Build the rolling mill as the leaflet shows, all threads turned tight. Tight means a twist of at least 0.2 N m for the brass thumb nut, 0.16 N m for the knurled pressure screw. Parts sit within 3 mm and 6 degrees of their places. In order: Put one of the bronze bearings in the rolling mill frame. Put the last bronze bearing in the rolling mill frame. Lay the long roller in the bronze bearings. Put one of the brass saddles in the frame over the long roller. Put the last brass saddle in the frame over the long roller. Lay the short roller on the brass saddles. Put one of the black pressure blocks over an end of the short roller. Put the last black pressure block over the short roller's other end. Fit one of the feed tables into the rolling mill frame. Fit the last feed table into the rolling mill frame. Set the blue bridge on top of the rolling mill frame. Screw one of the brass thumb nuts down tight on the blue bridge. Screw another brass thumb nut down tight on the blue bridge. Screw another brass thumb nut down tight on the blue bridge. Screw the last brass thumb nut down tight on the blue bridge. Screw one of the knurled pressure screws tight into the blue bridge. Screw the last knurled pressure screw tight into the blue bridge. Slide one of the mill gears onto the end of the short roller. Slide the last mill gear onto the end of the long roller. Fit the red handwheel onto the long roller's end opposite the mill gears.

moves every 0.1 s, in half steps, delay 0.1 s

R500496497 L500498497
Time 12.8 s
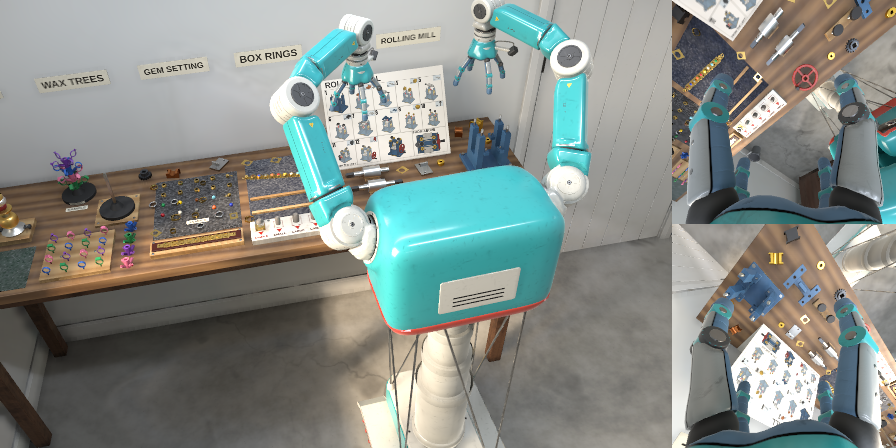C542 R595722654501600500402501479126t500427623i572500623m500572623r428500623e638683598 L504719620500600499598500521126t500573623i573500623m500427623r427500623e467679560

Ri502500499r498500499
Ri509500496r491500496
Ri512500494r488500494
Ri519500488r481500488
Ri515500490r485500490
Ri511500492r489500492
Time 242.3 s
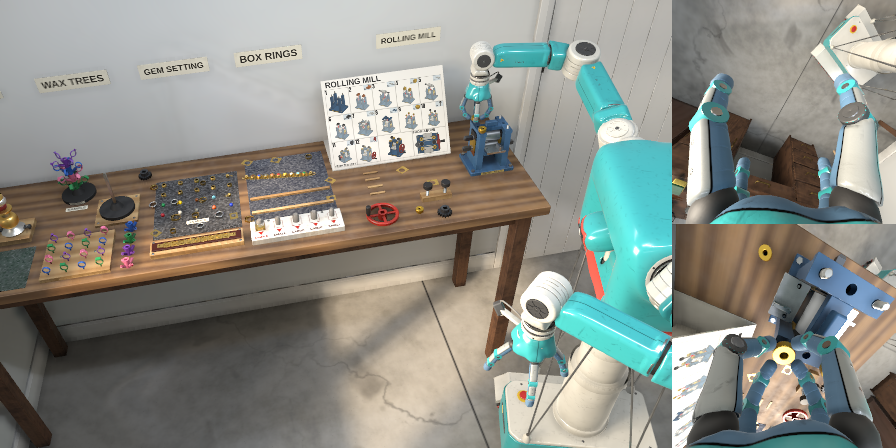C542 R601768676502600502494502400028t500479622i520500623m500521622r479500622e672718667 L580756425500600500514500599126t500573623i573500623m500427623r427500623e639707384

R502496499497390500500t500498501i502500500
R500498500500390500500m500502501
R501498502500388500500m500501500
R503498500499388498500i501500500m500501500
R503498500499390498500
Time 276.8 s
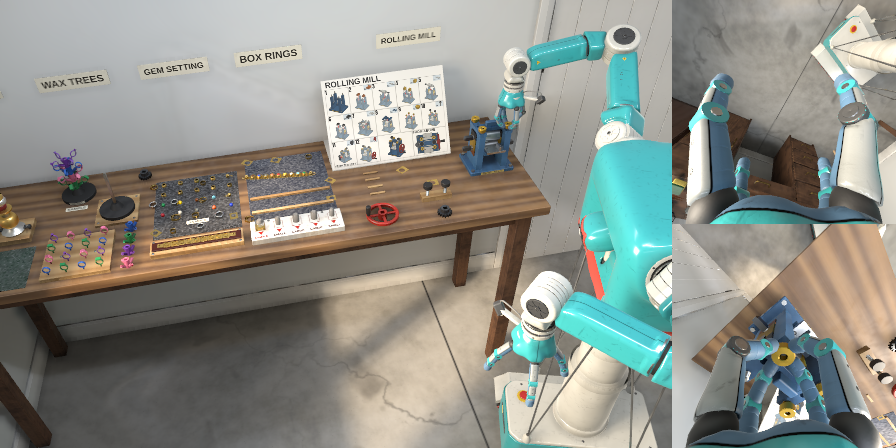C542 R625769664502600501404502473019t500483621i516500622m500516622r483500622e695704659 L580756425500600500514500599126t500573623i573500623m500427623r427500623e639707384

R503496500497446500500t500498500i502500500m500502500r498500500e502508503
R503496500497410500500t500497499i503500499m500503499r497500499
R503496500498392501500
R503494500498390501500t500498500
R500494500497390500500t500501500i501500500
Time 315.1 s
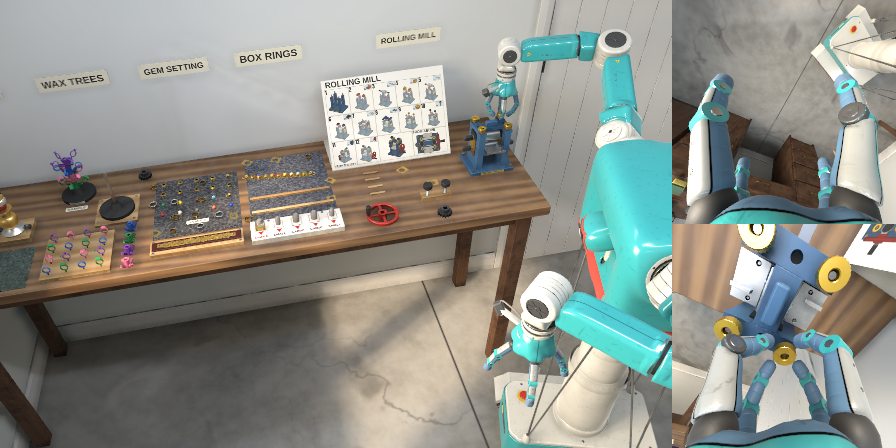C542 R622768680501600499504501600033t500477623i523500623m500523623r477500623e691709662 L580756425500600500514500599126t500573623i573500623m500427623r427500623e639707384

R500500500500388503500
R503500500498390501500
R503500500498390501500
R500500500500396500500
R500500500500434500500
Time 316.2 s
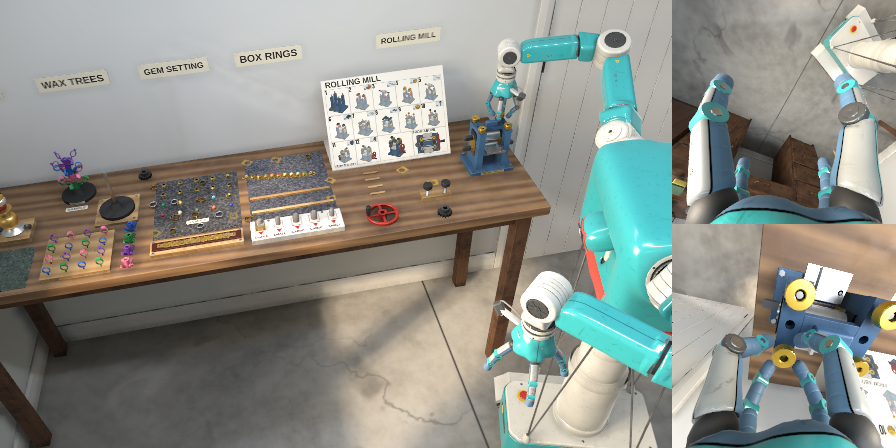C542 R622769680501600499408501538032t500477623i523500623m500523623r478500623e691709663 L580756425500600500514500599126t500573623i573500623m500427623r427500623e639707384

R501498502500520500500t500505500i494500500m500495500r505500500
R502498499500532500500t500505500i494500500m500495500r501500500
R502498499500562500500t500501500i497500499m500499500r503500499
R500498500500592500500t500509495i486500492m500487493r515500492
R501498502502606499500t500516490i476500484m500475484r527500484
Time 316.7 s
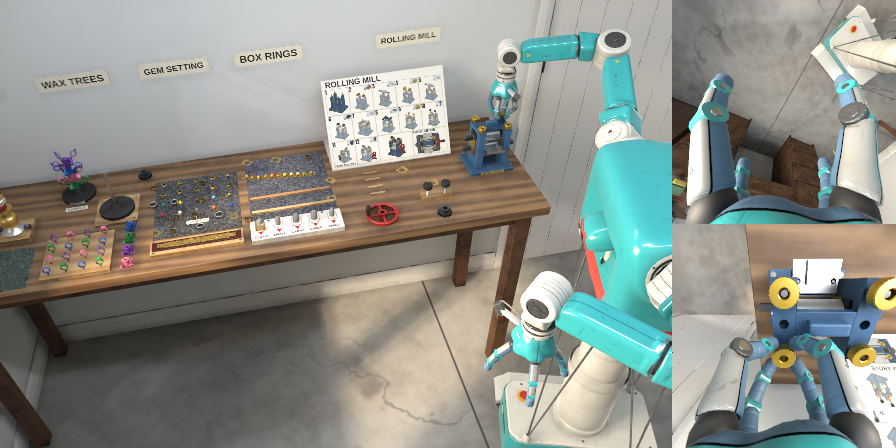C542 R622769680501600499422501563023t500482624i517500624m500519624r481500624e691709662 L580756425500600500514500599126t500573623i573500623m500427623r427500623e639707384

R503496500502608499500t500521487i470500479m500469479r532500478
R503496500502608499500i471500480m500471480r531500479
R503494500502610499500t500519488
R502494499502610499500r530500480
R502494499502608499500e501504502
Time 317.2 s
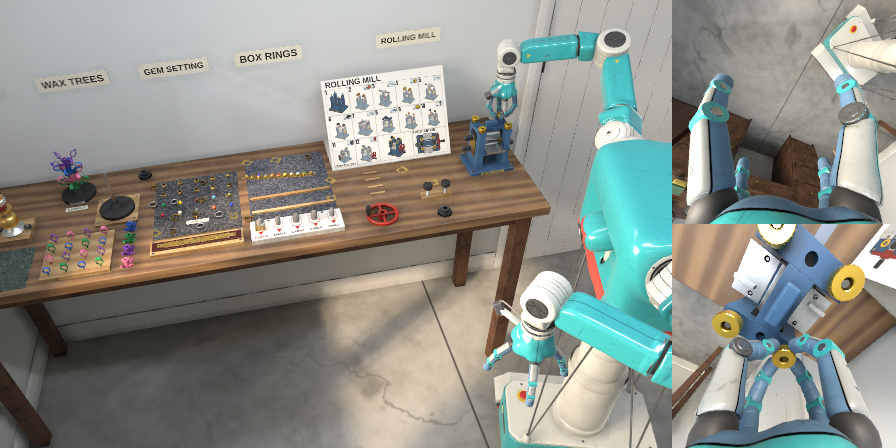C542 R622769680501600499511500599019t500484622i516500622m500517622r483500623e691708662 L580756425500600500514500599126t500573623i573500623m500427623r427500623e639707384

R502494499500608500500
R502494499500610500500
R502494499502608499500
R502494499502608499500
R503494498502608499500
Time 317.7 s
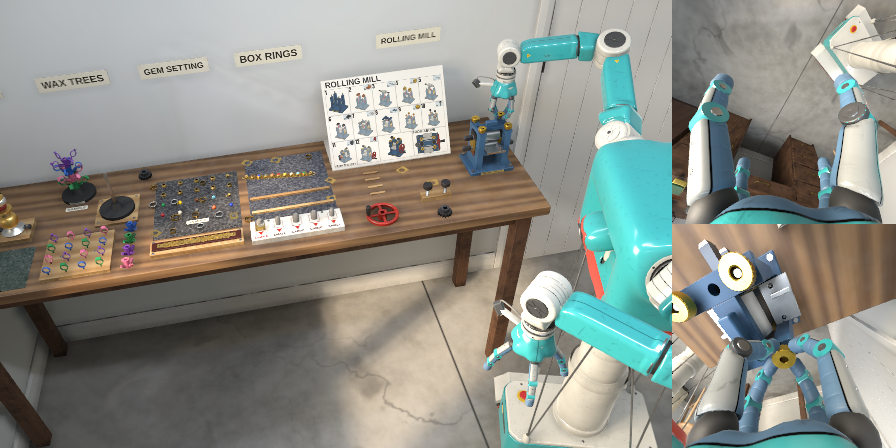C542 R622770680501600499590499543019t500484622i516500622m500517622r483500623e691709662 L580756425500600500514500599126t500573623i573500623m500427623r427500623e639707384

R503494498502610499500
R502494499502610499500
R502494499500608500500
R500494497500608500500
R500494497500608497500
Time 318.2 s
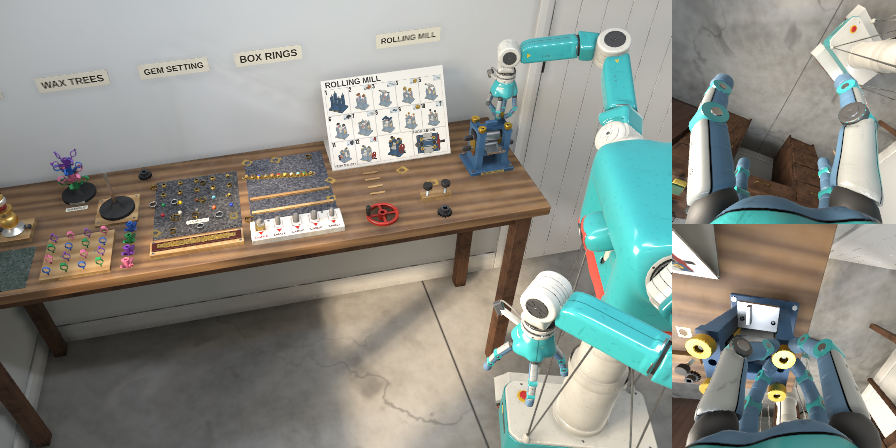C542 R622770680501600500585499447019t500484622i516500622m500517622r483500623e691708662 L580756425500600500514500599126t500573623i573500623m500427623r427500623e639707384

R500494497500608497500
R500494497502610499500
R500494497500610500500e503502500
R500494497500608500500
R500494497502608499500
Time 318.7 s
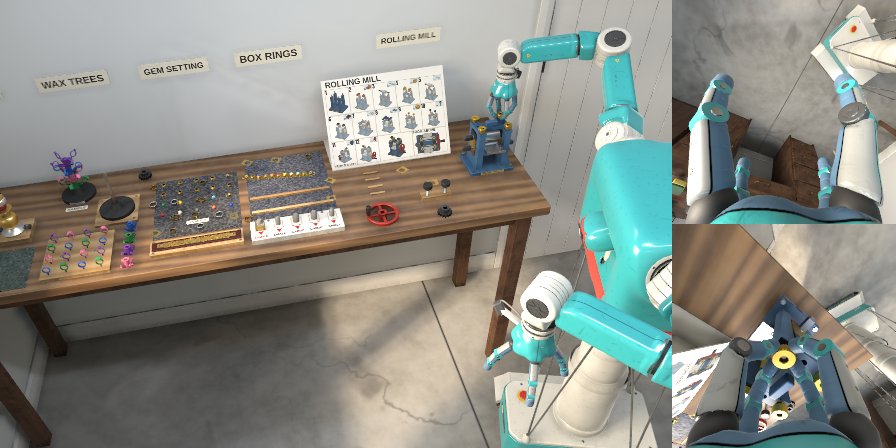C542 R622770680501600499499499400019t500484622i516500622m500517622r483500623e691708662 L580756425500600500514500599126t500573623i573500623m500427623r427500623e639707384

R500494497502608499500
R499494498500608500500
R499494498499610498500
R500494500500610497500
R500494500502602499500
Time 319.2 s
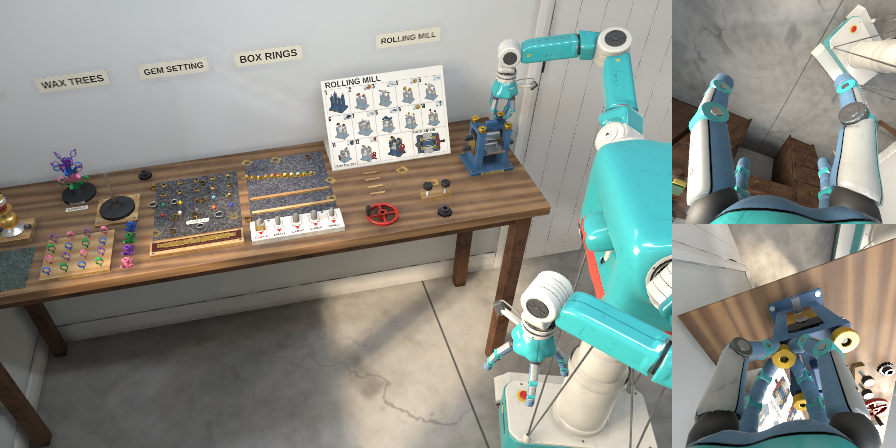C542 R622770680501600499415500447019t500484622i516500622m500517622r483500623e691707662 L580756425500600500514500599126t500573623i573500623m500427623r427500623e639707384

R500494500500562500500
R500494500500524500500
hold
hold
R500492500500492500500t500515492i478501487m499477487r524501486
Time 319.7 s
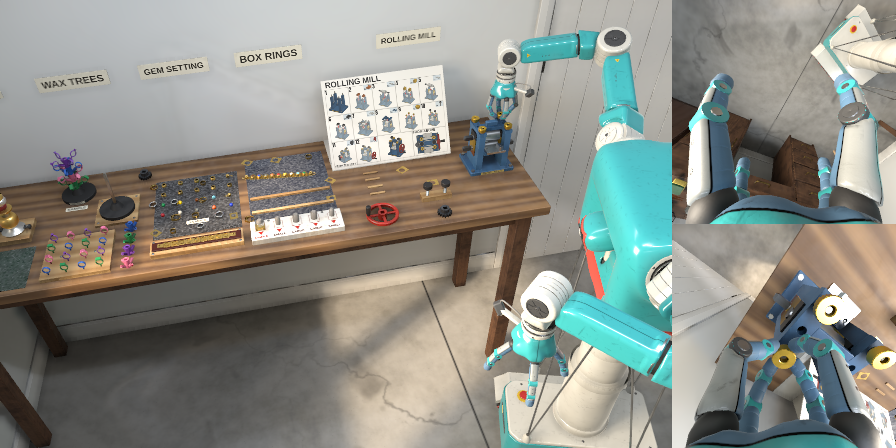C542 R622770680501600499400501494019t500484622i516500622m500517622r483500623e691707662 L580756425500600500514500599126t500573623i573500623m500427623r427500623e639707384

R500492500500480500500t500505497i492500496m500492496r509500496
R500490500500446503500t500499500i501500500m500501500r499500500
R500490500500410503500t500498500i502500500m500502500r498500500
R502492499498394501500t500498500i502500500m500503500r497500500
R502496499500390500500t500498499i502500499
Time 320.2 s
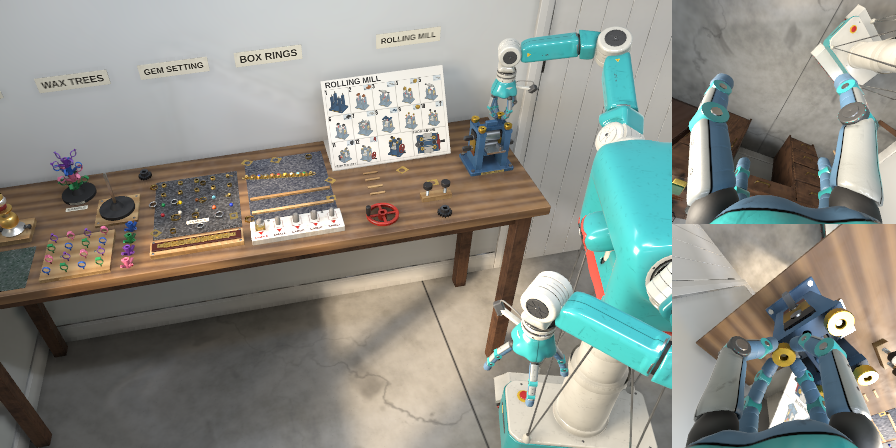C542 R622769680500600499410500456024t500482623i518500623m500519623r481500623e691707661 L580756425500600500514500599126t500573623i573500623m500427623r427500623e639707384

R500496500500390500500e501508504
R502496499498390501500
R502498499498390501500
R503498500498390501500i501500501r499500500
R501498502498388501500t500499501i502500501m500501500
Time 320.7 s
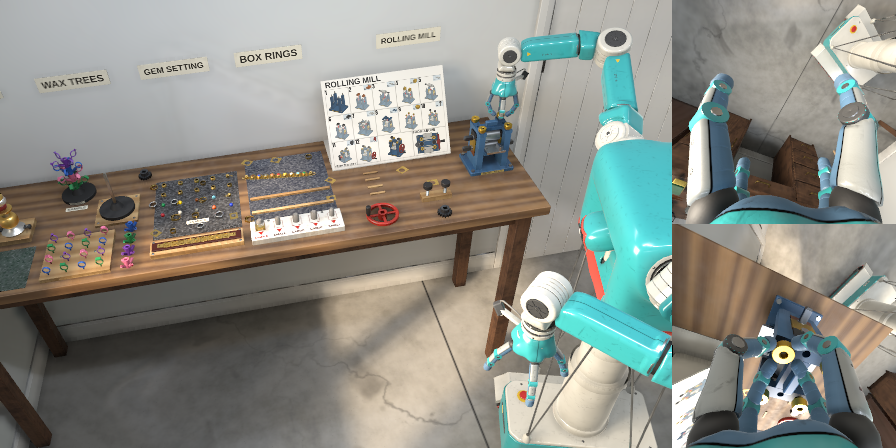C542 R622768680501600499490499400027t500480622i520500622m500520623r479500623e691708662 L580756425500600500514500599126t500573623i573500623m500427623r427500623e639707384

R501498502500388503500r499500500
R502498499500390503500t500499501m500502500r499500500
R502498499500390500500t500499501
R502498499500390500500
R500498500498390501500
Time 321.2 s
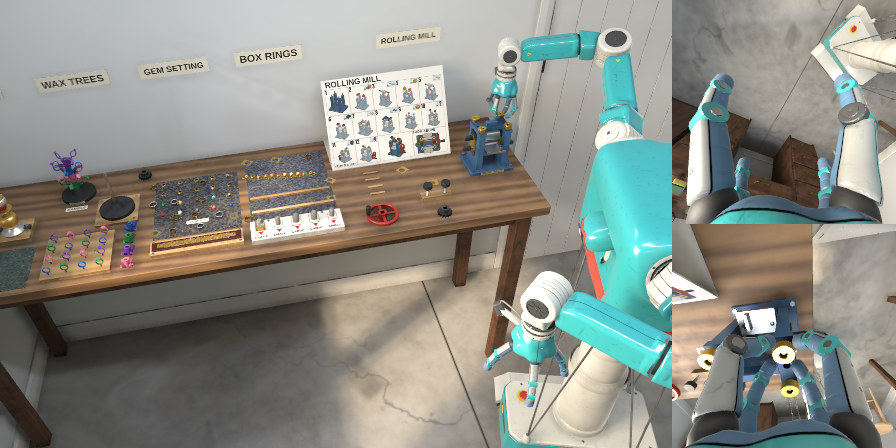C542 R622768680501600499581499441030t500478623i522500623m500522623r478500623e691708662 L580756425500600500514500599126t500573623i573500623m500427623r427500623e639707384

R500496500500388503500
R502496499500388503500
R503498500498390501500
R501498502498390501500
R500498500498390501500
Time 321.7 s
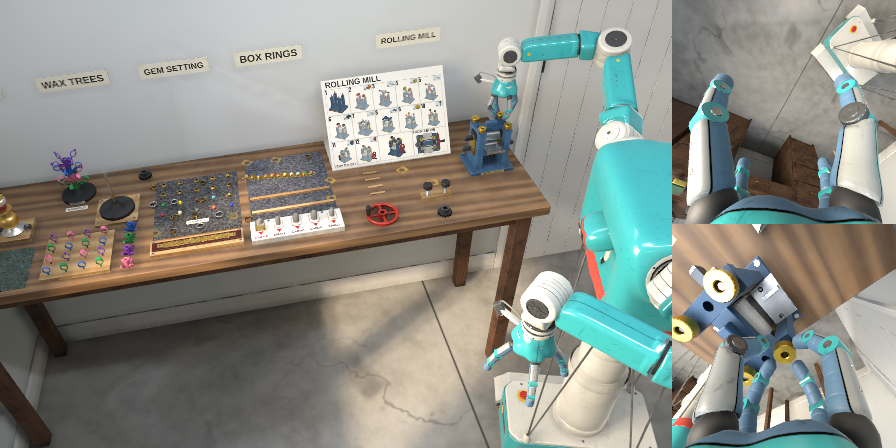C542 R622768680501600499592499539031t500478624i522500623m500523623r478500623e691708662 L580756425500600500514500599126t500573623i573500623m500427623r427500623e639707384

R500498500498390501500
R502498499498390501500e502508503
R503498500500390503500
R500498500500388503500
R500500500500388500500
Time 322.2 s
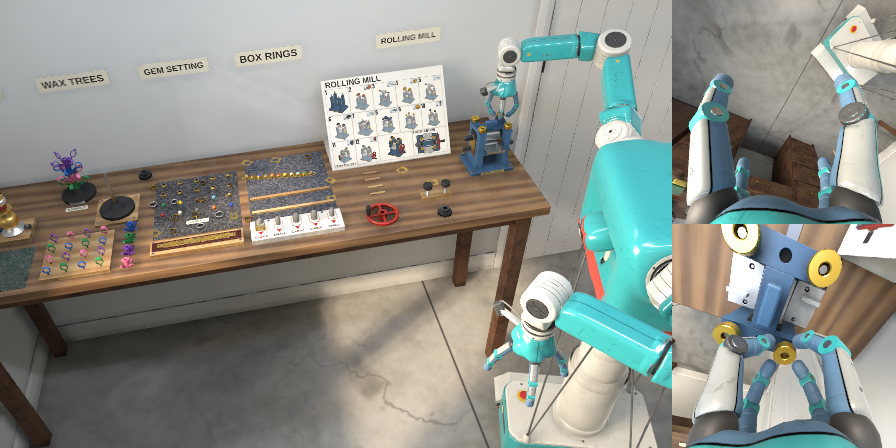C542 R622768680501600499515501599031t500478624i522500623m500523623r478500623e692709662 L580756425500600500514500599126t500573623i573500623m500427623r427500623e639707384

R500500500500390500500
R500500500498390501500
R502500499498390501500
R502502499498396501500
R503500500498436501500
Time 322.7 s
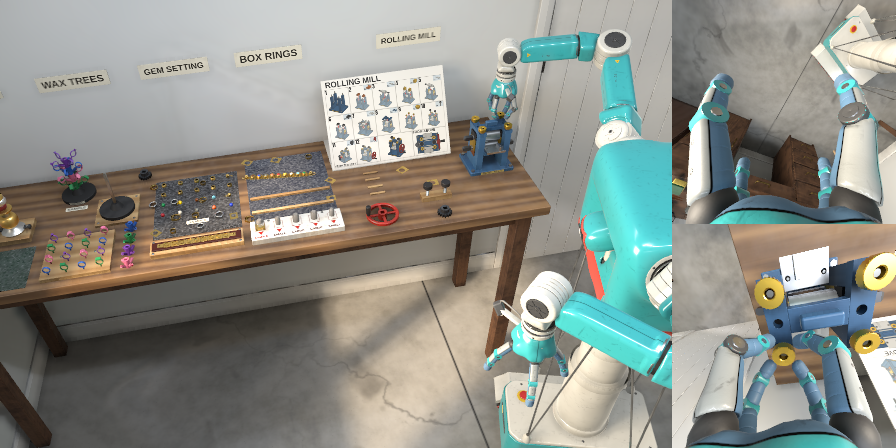C542 R622769680501600499423501563031t500478624i522500623m500523623r478500623e691709663 L580756425500600500514500599126t500573623i573500623m500427623r427500623e639707384

R502500499500476500500i502500500
hold
hold
R500496500500504500500t500505499i496500500m500497500r504500500
R500496500500510500500t500506499m500496500r505500500
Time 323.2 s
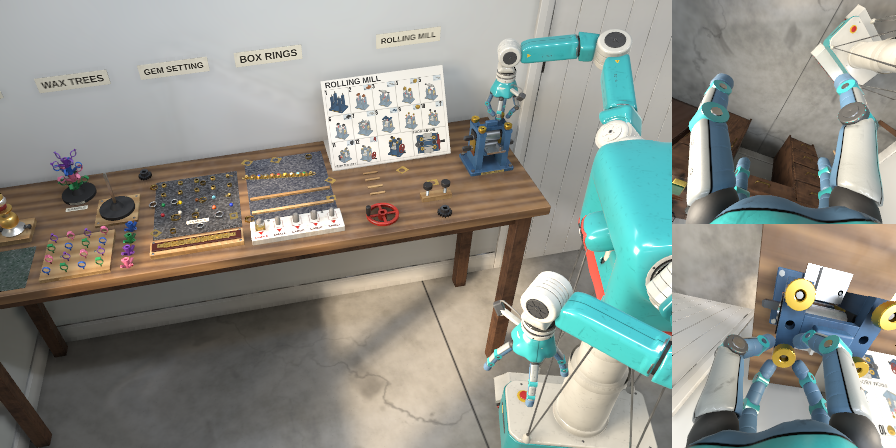C542 R622769680501600499408501538031t500478624i522500623m500523623r478500623e691709663 L580756425500600500514500599126t500573623i573500623m500427623r427500623e639707384

R501498502500520500500i495500500r505500500
R503498500500534500500t500501500i495500500m500496500
R500498500500564500500t500499500i495500500m500496500r500500499
R500498500502592499500t500504498i494500497m500494498r507500497
R500498500502604499500t500513494i482500490m500483491r519500490
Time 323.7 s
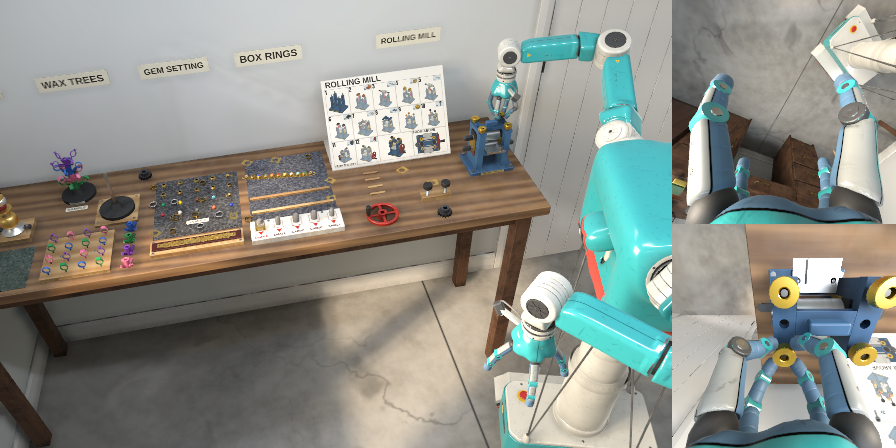C542 R622769680501600499423501564024t500482623i518500624m500519623r481500624e691709663 L580756425500600500514500599126t500573623i573500623m500427623r427500623e639707384

R502498499502608499500t500520490i474500483m500475484r528500483
R502496499500608500500t500518490m500475484
R502496499500608500500i475500483r527500483
R502496499502608499500i474500483
R502496499502610499500t500518489m500474483r528500482
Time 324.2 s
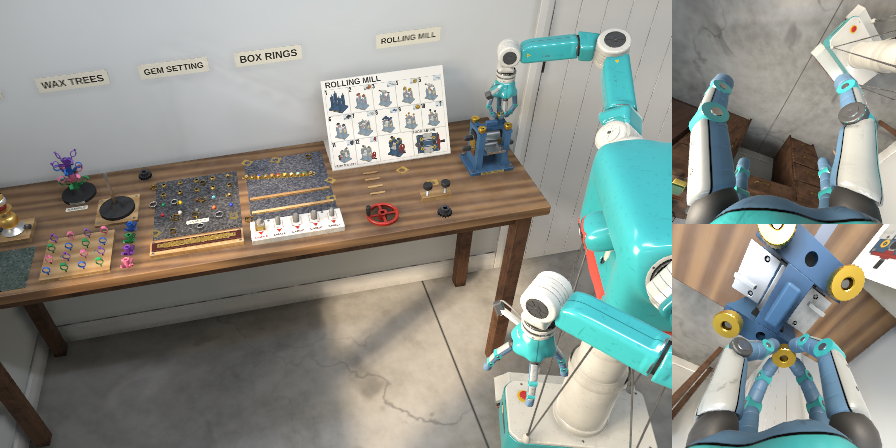C542 R622769680501600499511501599019t500484622i516500622m500517622r483500623e691708662 L580756425500600500514500599126t500573623i573500623m500427623r427500623e639707384

R502496499502610499500t500519488i472500481m500472481r530500480e501504502
R502494499502608499500
R502494499502608499500
R502496499500608500500
R502494499500610500500
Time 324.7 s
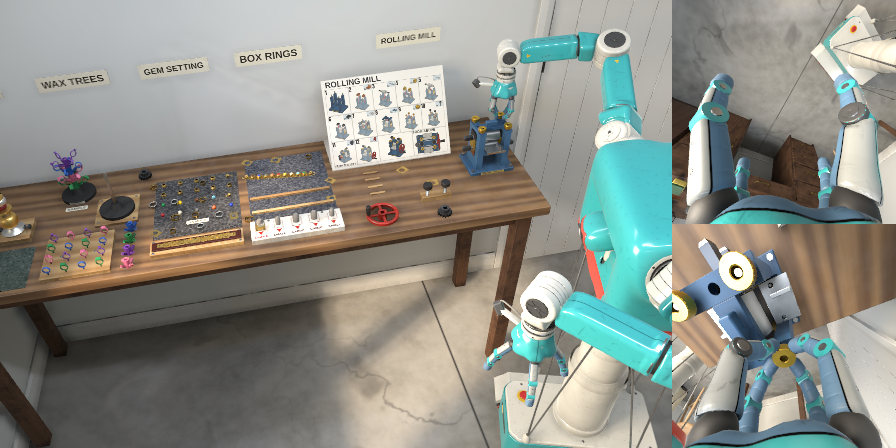C542 R622769680501600500590499544019t500484622i516500622m500517622r484500622e691709662 L580756425500600500514500599126t500573623i573500623m500427623r427500623e639707384

R502494499502610499500
R502494499502608499500
R502494499502608499500
R502494499502610499500
R502494499500610497500
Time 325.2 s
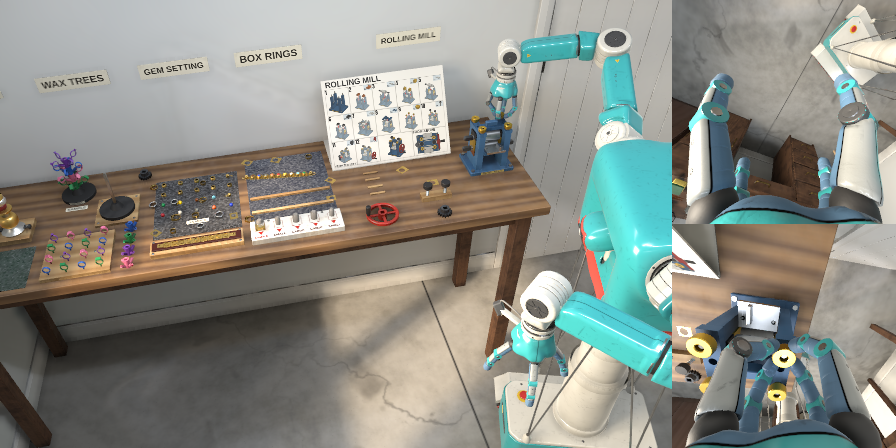C542 R622769680501600500585499447019t500484622i516500622m500517622r484500622e691708662 L580756425500600500514500599126t500573623i573500623m500427623r427500623e639707384

R502494499499608498500
R502494499502608499500
R500494497502608499500
R500494497502608499500e501504502
R502494499500608500500
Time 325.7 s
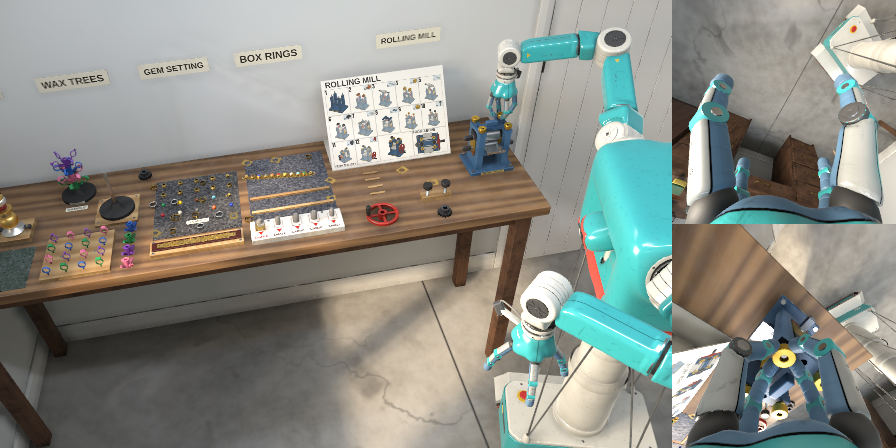C542 R622770680501600500500500400019t500484622i516500622m500517622r484500622e691707662 L580756425500600500514500599126t500573623i573500623m500427623r427500623e639707384

R500494497500608500500
R500494497500610497500i472501481m501473481r530501479
R500494500500610497500i472501482m501473482r530501480
R500494500502608499500i472501482m501473482r530501480
R502494499500602500500i472501482m501473482r530501480
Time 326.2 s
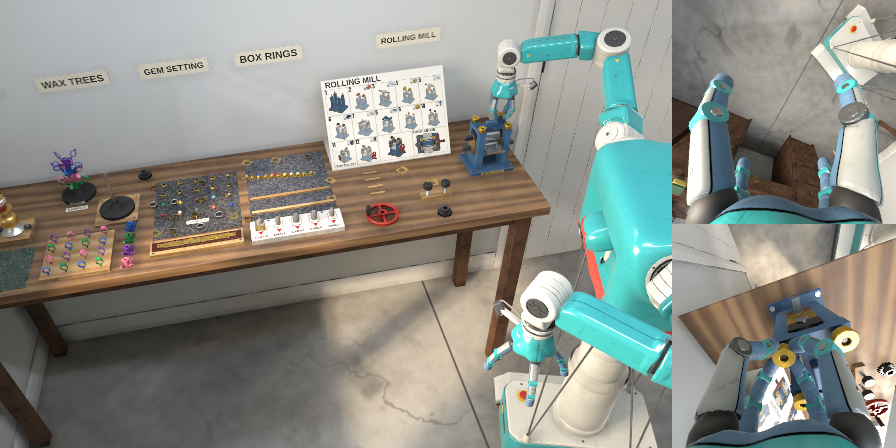C542 R622770680501600499415501447019t500484622i516500622m500516622r484500622e691707662 L580756425500600500514500599126t500573623i573500623m500427623r427500623e639707384

R500494500500564500500i472501481m501473482r530501480
R500494500500524500500i472501481m501473482r530501479
Rt500520488i472501481m501473482r530501479
Ri472502481m501473482r530501479
Rt500515492i478501487m501479488r524501486
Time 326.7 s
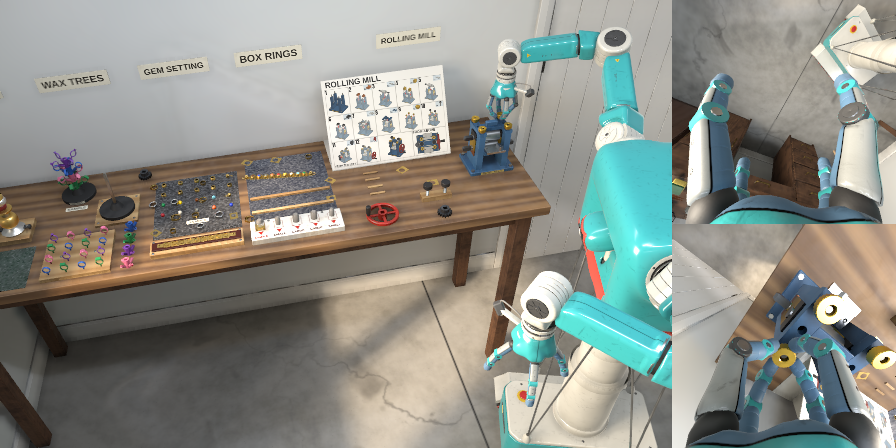C542 R622770680501600499400501493019t500484622i516500622m500516622r484500622e691707662 L580756425500600500514500599126t500573623i573500623m500427623r427500623e639707384

R502494499500494500500t500505497i492500496m500492496r509500496
R502492499500482500500t500499500i501500500m500501500r499500500
R502492499500446500500t500498500i502500500m500502500r498500500
R502492499498410501500t500497500i503500500m500503500r497500500
R502494499498394501500
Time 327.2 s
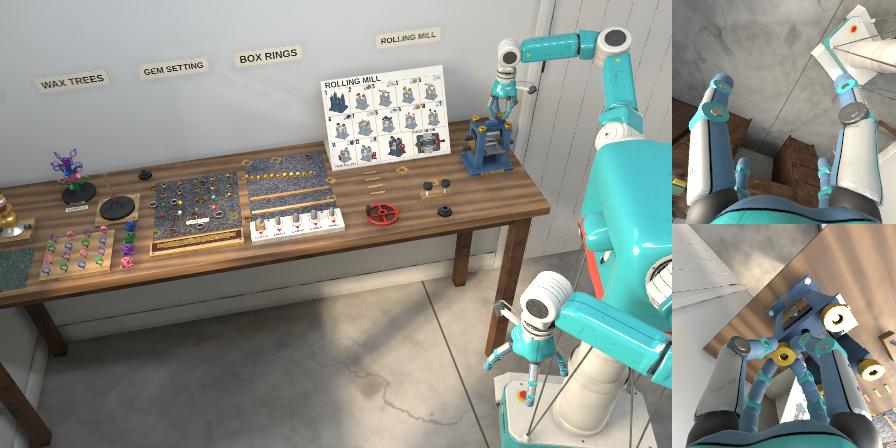C542 R622769680501600500406501465024t500481623i519500623m500519623r481500623e691707661 L580756425500600500514500599126t500573623i573500623m500427623r427500623e639707384

R500498500498390501500r499500499
R500498500498388501500i502500500r499500500
R503496500498388501500t500499500i502500500m500501500r498500500
R503496500500390503500t500498500i502500500m500501500
R502498499500390503500m500502500
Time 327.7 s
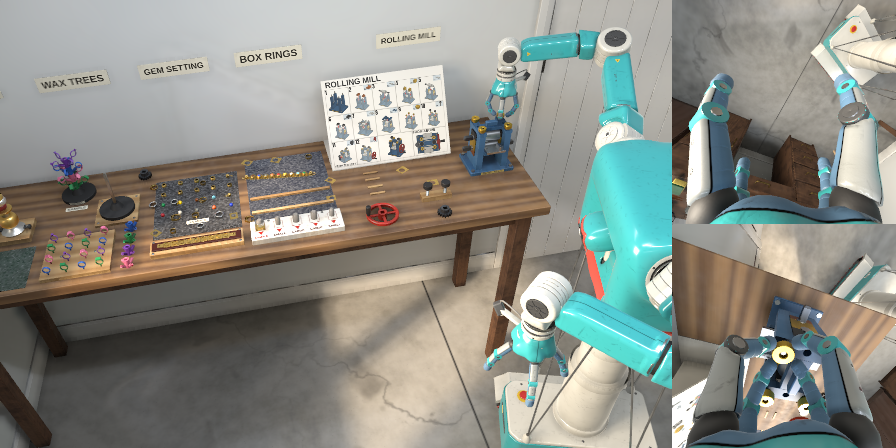C542 R622768680501600499481499402028t500479622i521500623m500521622r479500623e691707662 L580756425500600500514500599126t500573623i573500623m500427623r427500623e639707384

R502498499500390500500i501500500e501508504
R500498500500388500500
R500498500500388503500
R503498500498390501500
R503496500498390501500
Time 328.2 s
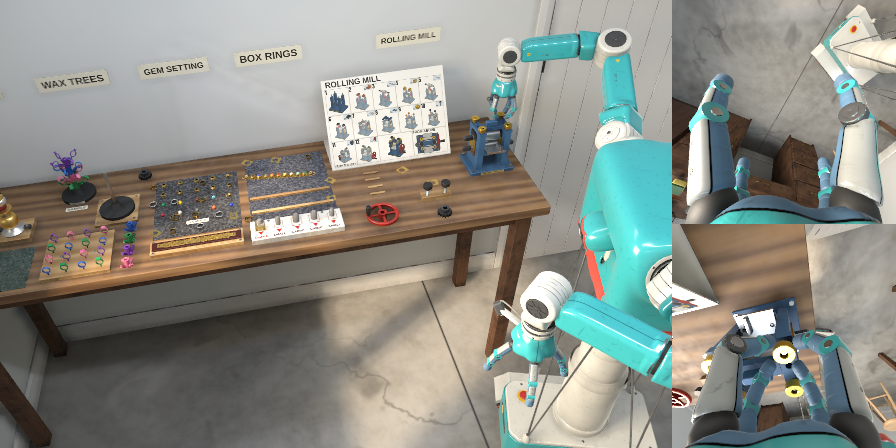C542 R622768680501600499575499433031t500478622i522500623m500522623r478500623e691708662 L580756425500600500514500599126t500573623i573500623m500427623r427500623e639707384

R500498500498390501500
R500498500500390503500
R500498500500388503500
R502496499500388503500
R502496499498390501500
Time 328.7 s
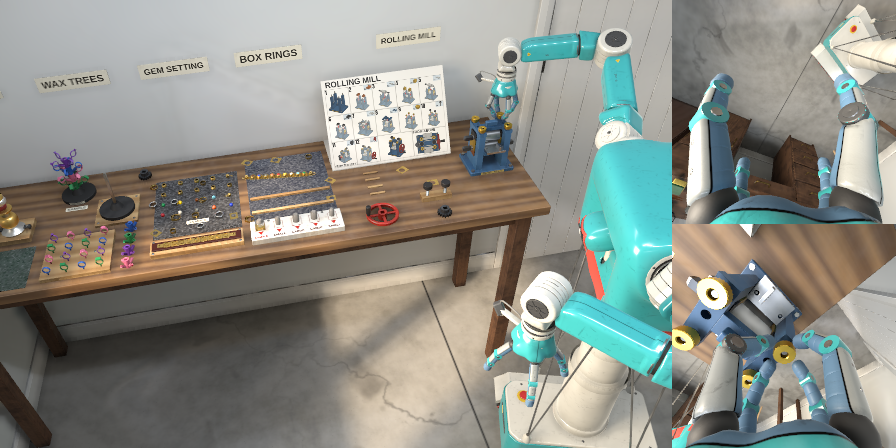C542 R622768680501600499595499530031t500478622i522500623m500523623r478500623e691708662 L580756425500600500514500599126t500573623i573500623m500427623r427500623e639707384

R501498502500390500500
R501498502500390500500
R502498499498388501500
R502500499498390501500
R500502500498390501500
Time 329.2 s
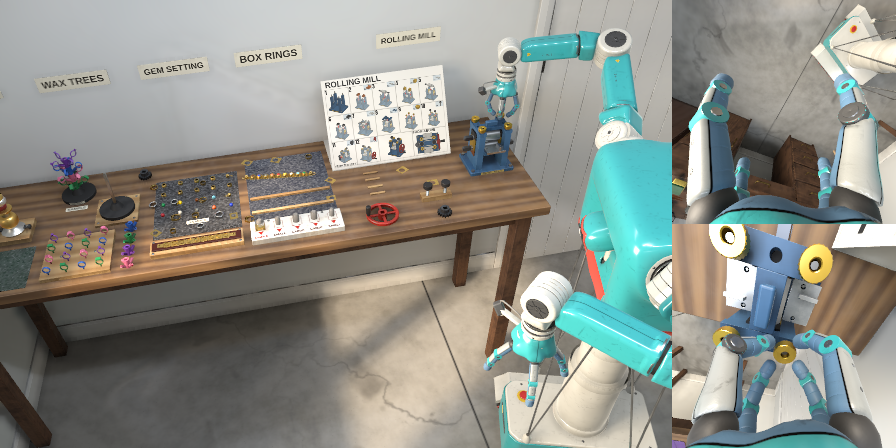C542 R622768680501600499523500597031t500478622i522500623m500523623r478500623e691708662 L580756425500600500514500599126t500573623i573500623m500427623r427500623e639707384

R500502500498388501500
R500500500498390501500
R502500499498398501500
R502500499498434501500
hold
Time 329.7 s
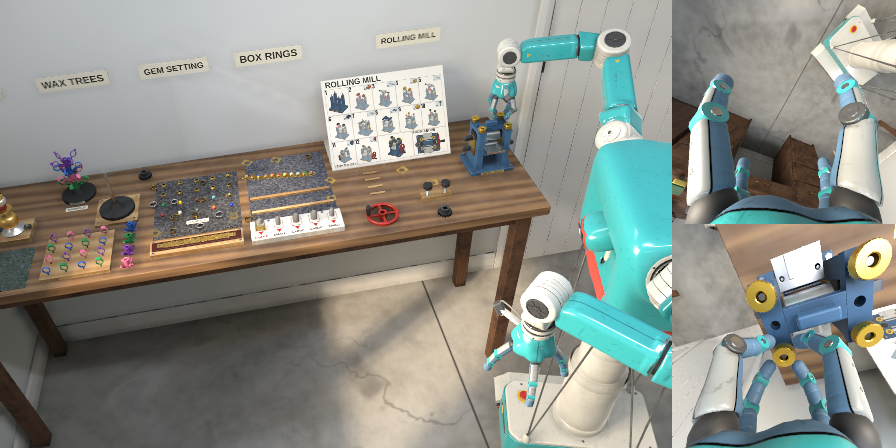C542 R622769680501600499433501575031t500478622i522500623m500523623r478500623e691709662 L580756425500600500514500599126t500573623i573500623m500427623r427500623e639707384

R501496502
hold
Rt500503500i496500500m500497500r504500500
R502498499500504500500
R502498499500508500500t500503500i495500500m500496500r505500500
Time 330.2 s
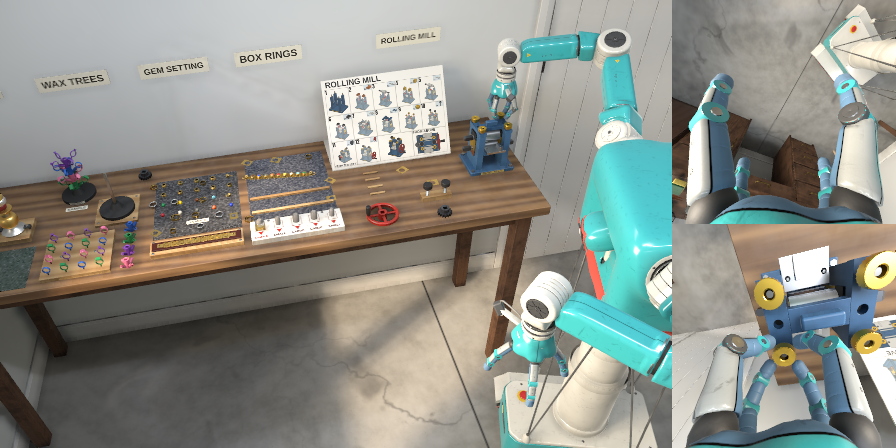C542 R622769680501600499430502572029t500479622i521500623m500522623r479500623e691708662 L580756425500600500514500599126t500573623i573500623m500427623r427500623e639707384

R500498500500518500500t500503501i495500500m500496501r505500500e504506502
R500498500500532500500t500503501i495500500m500496501r505500500
R500498500502560499500t500504500i500500499m500495500r499500500
R502498499502584499500t500507497i489500495m500490495r511500495
R502498499502594499500t500520487i470500479m500471480r531500479
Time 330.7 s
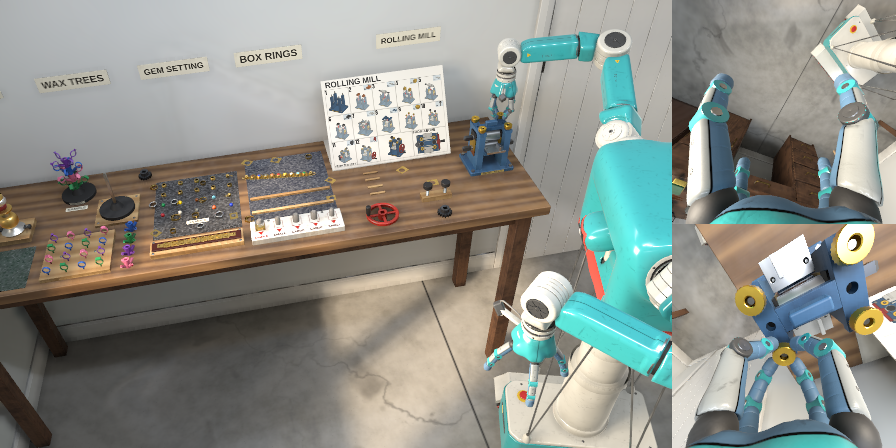C542 R622769680501600499460501592022t500483624i518500623m500518624r482500624e691709663 L580756425500600500514500599126t500573623i573500623m500427623r427500623e639707384

R502498499500598500500t500527480i461500469m500462468r539500468
R502498499500598500500t500526481m500463470
R502496499502598499500t500525482i463500470
R503496500502598499500t500526481i462500468m500462468r538500467
R503496500502598499500r538500468
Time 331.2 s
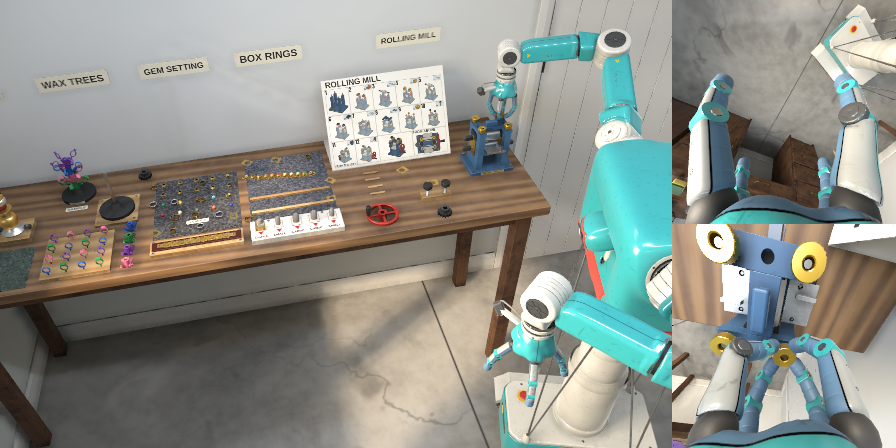C542 R622769680501600500547500588018t500485622i516500622m500517622r484500622e691709662 L580756425500600500514500599126t500573623i573500623m500427623r427500623e639707384

R503496500500598500500
R503496500500598500500t500529477i459500462m500459462r541500461
R503496500502598499500t500532473i457500456m500457456r543500455
R502496499500598497500t500533471i456500453m500456453r544500452
R503494498500598497500
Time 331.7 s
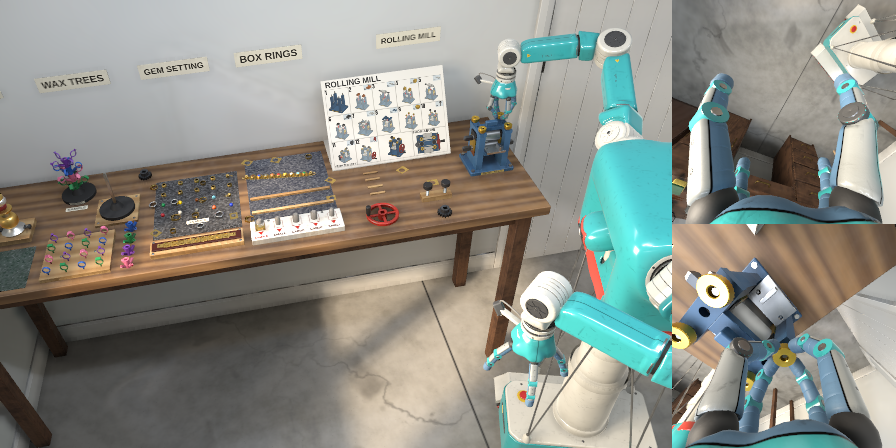C542 R622769680501600500599499517018t500485622i516500622m500516622r484500622e691708662 L580756425500600500514500599126t500573623i573500623m500427623r427500623e639707384

R504494499502594499500
R503494498502580499500
R503494498500566500500e501504502
R503494498500558500500
R503494498500556500500
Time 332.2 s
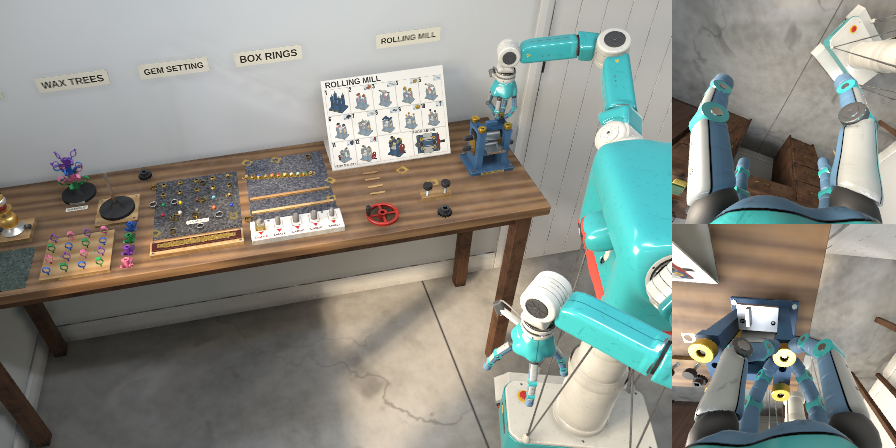C542 R622769680501600499583499445018t500485622i516500622m500516622r484500622e691708662 L580756426500600500514500599126t500573623i573500623m500427623r427500623e639707384

R503494498502556499500
R503494498502556499500
R503494498500554500500
R503494498500554500500
R503494498500556500500
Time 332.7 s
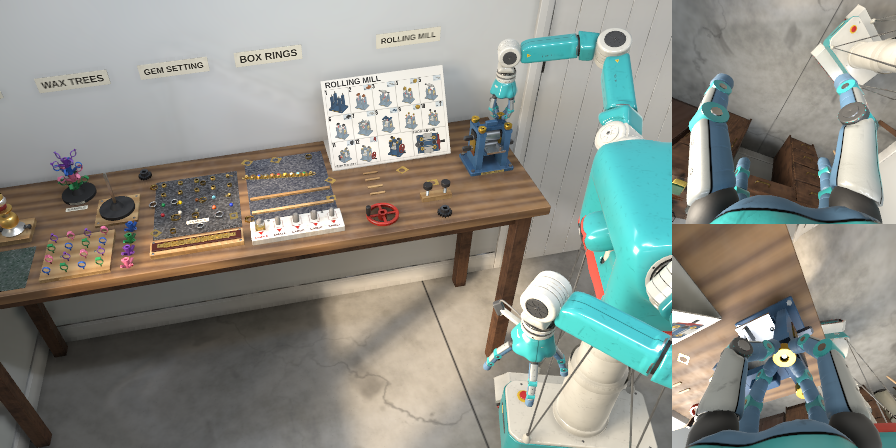C542 R622770680501600499545499411018t500485622i516500622m500516622r484500622e691708662 L580756425500600500514500599126t500573623i573500623m500427623r427500623e639707384

R502494496500556500500
R502494496499556498500
R502494496499556498500
R502494496502554499500
R502494496502554499500
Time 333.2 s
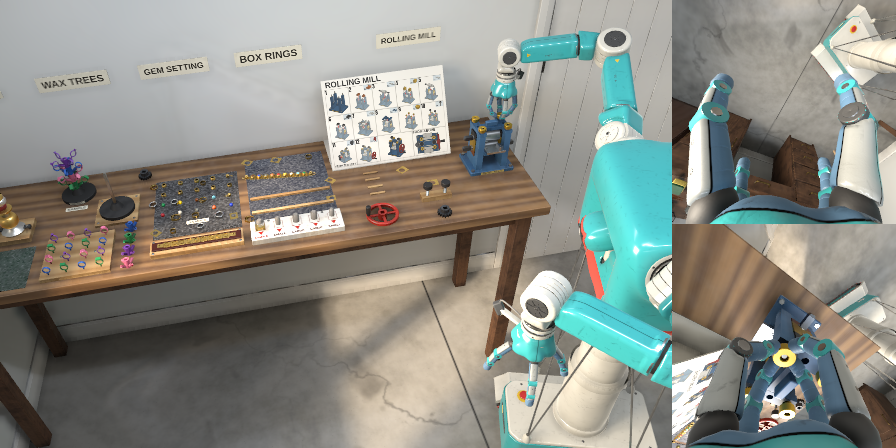C542 R622770680501600499494499400018t500485622i516500622m500516622r484500622e691708662 L580756426500600500514500599126t500573623i573500623m500427623r427500623e639707384

R500494497500556500500
R500494497500556500500
R500494497500556500500
R500494497500556500500
R500494497500556500500
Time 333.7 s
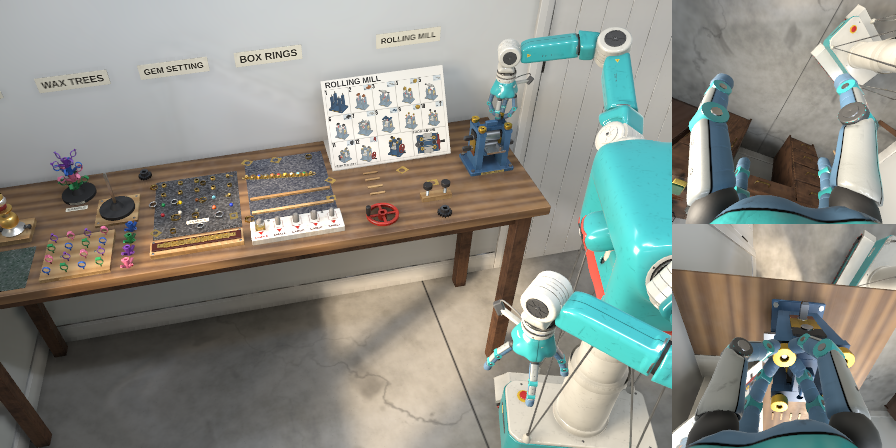C542 R622769680501600500446500416018t500485622i516500622m500516622r484500622e691707662 L580756425500600500514500599126t500573623i573500623m500427623r427500623e639707384

R502496499500492500500
R502496499500468500500
hold
hold
hold
R502496499500508500500
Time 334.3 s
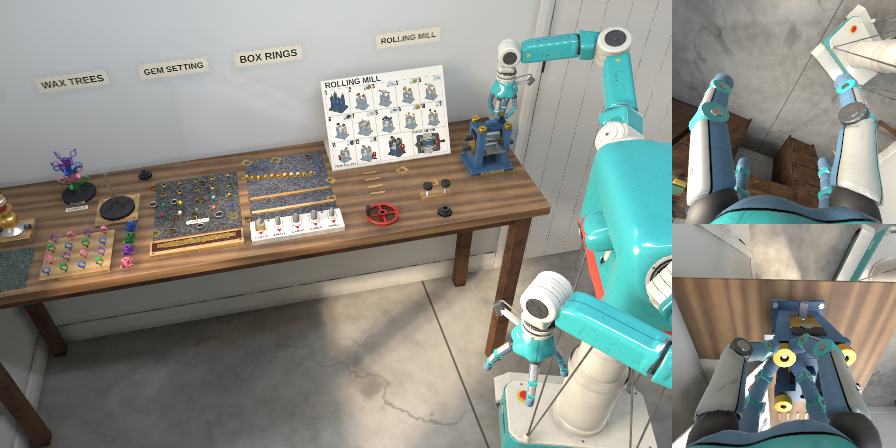C542 R622770680501600500445500417018t500485622i515500622m500516622r484500622e691707662 L580756425500600500514500599126t500573623i573500623m500427623r427500623e639707384

R502496499500516500500
R502496499500520500500
R502496499502520499500t500530476i458501460m500458458r542501459
R502496499502520499500t500532472i456501454m500456452r544501453
R502496499500520500500i456501454r544501453
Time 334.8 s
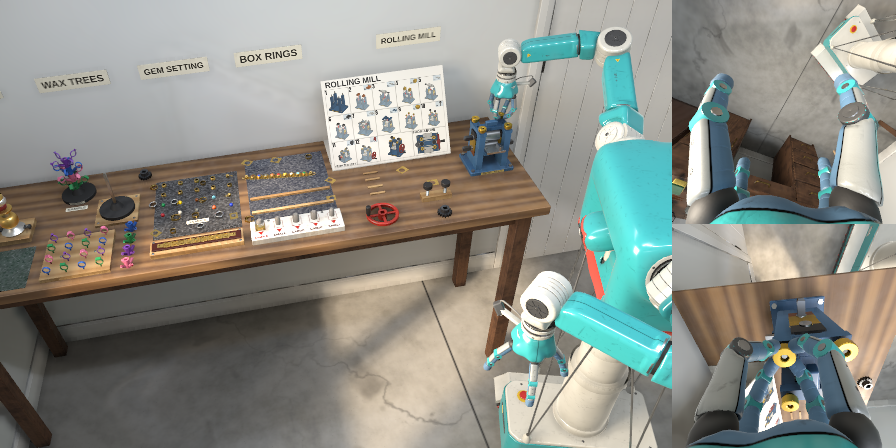C542 R622770680501600500434500425018t500485622i516500622m500517622r484500622e691707661 L580756425500600500514500599126t500573623i573500623m500427623r427500623e639707384

R502496499500518500500i456501454r544501453
R502496499500514500500i456501454r544501453
R502496499500510500500
R502496499500510500500
R502496499500510500500
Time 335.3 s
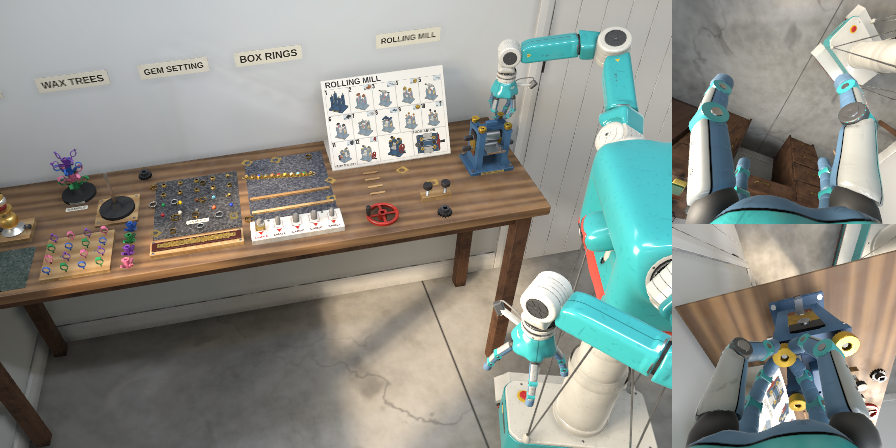C542 R622770680501600500426500433018t500485622i516500622m500516622r484500622e691707661 L580756425500600500514500599126t500573623i573500623m500427623r427500623e639707384

R502496499500510500500
R502496499500512500500
R502496499500512500500
R500496500500510500500
R500496500500510500500
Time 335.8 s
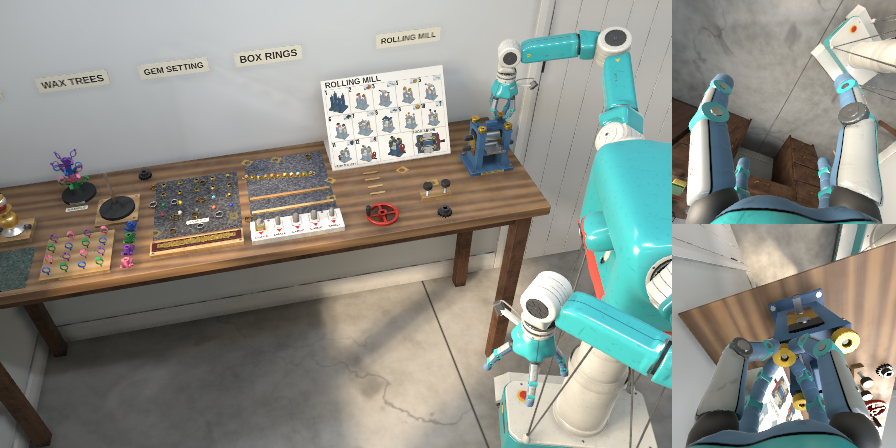C542 R622770680501600500422500438018t500485622i516500622m500516622r484500622e691707661 L580756425500600500514500599126t500573623i573500623m500427623r427500623e639707384

R502496499500512500500
R500498500500500500500
hold
hold
hold
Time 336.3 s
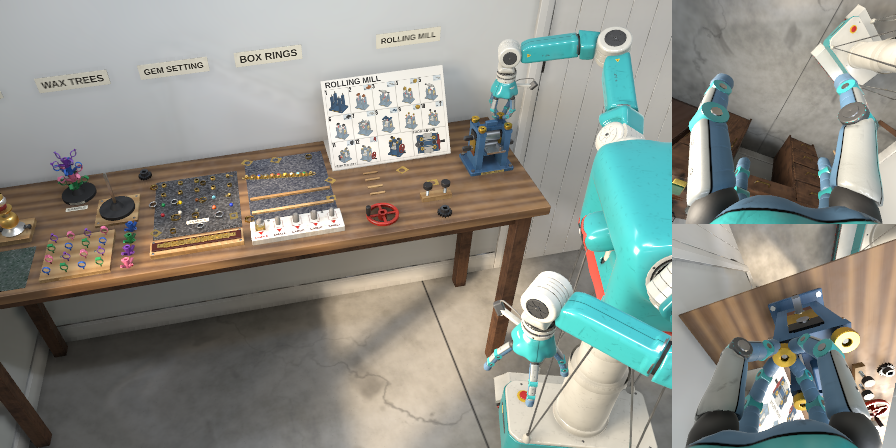C542 R622770680501600500421501438018t500485622i516500622m500516622r484500622e691707661 L580756425500600500514500599126t500573623i573500623m500427623r427500623e639707384

hold
R500496500t500530476i458501460m500458458r542501459
R500494500t500515491i476501486m500476485r524501486
Rt500499500i500500501m500499500r501500500
R502492499t500498500i501500500m500501500r499500500
R502472499500500500500t500498500i502500500m500502500r498500500
R500452490500492500500t500497499i503500499m500503499r497500499
R498454456500470500500t500494500i507500499m500507499r493500499
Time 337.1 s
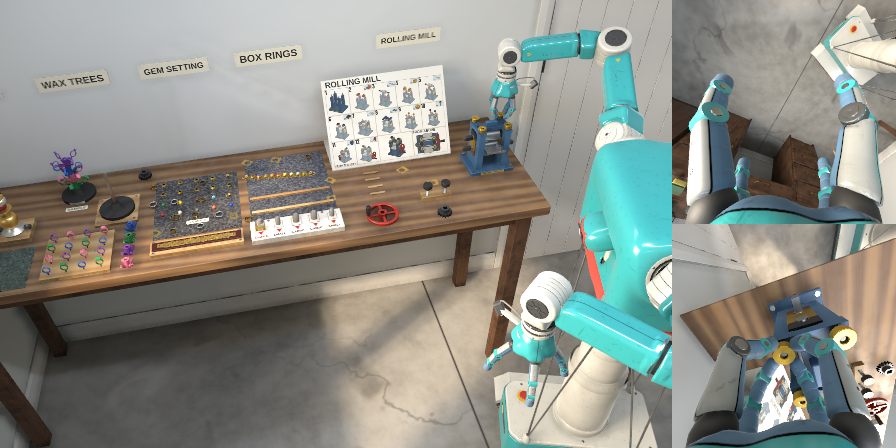C542 R622767680501600500421500439023t500482622i518500623m500519623r482500623e691706661 L580756425500600500514500599126t500573623i573500623m500427623r427500623e639707384

R495470418500444500500t500494501i507500500m500507500r493500500
R491486401500426500500t500495501
R489496397498416501500t500497501m500503501r497500501
R482504402498412501500
R477508409498408501500i501500500
